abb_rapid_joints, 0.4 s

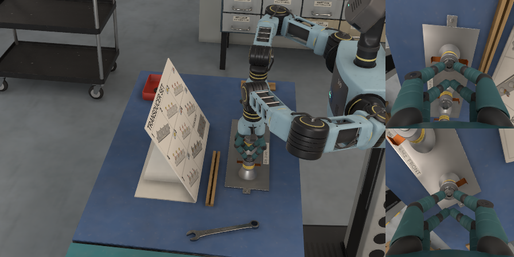R joints 96 47 -91 127 -84 90 -64, 359 -126 85, -1 0 -100, 81 -58 0, 12, tips 18 -15 131, 19 14 131, -19 6 128, -19 -7 128. L joints 110 41 -106 118 -78 80 73, 395 110 84, 0 -1 -100, 100 -3 0, 13, tips 19 13 130, 19 -16 131, -19 -6 128, -19 7 128. Torso joints 592. Base. Camera 565 1517 1164, 1 -82 -58, -100 -2 2
T_ROB_R: MoveAbsJ [96.3,47.3,-91.2,127.1,-84.4,90.4,-64.5], vmax, fine, tool0;
T_ROB_R: g_MoveTo 12.5;
T_ROB_R: Set_thumb [18.1,-14.6,131.0];
T_ROB_R: Set_index [18.6,14.0,130.9];
T_ROB_R: Set_middle [-18.6,6.4,127.8];
T_ROB_R: Set_ring [-18.6,-7.0,127.7];
T_ROB_L: MoveAbsJ [110.1,40.9,-106.3,118.5,-78.1,79.9,72.8], vmax, fine, tool0;
T_ROB_L: g_MoveTo 12.8;
T_ROB_L: Set_thumb [18.7,13.4,130.4];
T_ROB_L: Set_index [18.6,-15.5,130.7];
T_ROB_L: Set_middle [-18.6,-5.9,128.2];
T_ROB_L: Set_ring [-18.6,7.3,127.9];
Set_torso [592.0];
Set_base [0.0,0.0,0.0];

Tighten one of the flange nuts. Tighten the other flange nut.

T_ROB_R: MoveAbsJ [98.1,43.8,-93.0,126.8,-83.5,88.4,5.8], vmax, fine, tool0;
T_ROB_R: g_MoveTo 0.0;
T_ROB_R: Set_thumb [18.3,-6.6,128.4];
T_ROB_R: Set_index [18.6,2.5,126.9];
T_ROB_R: Set_middle [-18.6,3.3,126.1];
T_ROB_R: Set_ring [-18.6,-4.5,126.8];
T_ROB_L: MoveAbsJ [107.0,45.0,-102.7,122.6,-80.1,82.9,7.1], vmax, fine, tool0;
T_ROB_L: g_MoveTo 0.0;
T_ROB_L: Set_thumb [18.8,7.1,128.3];
T_ROB_L: Set_index [18.6,-4.7,127.0];
T_ROB_L: Set_middle [-18.6,-2.2,127.0];
T_ROB_L: Set_ring [-18.6,3.9,126.7];
Set_base [0.1,0.0,0.0];
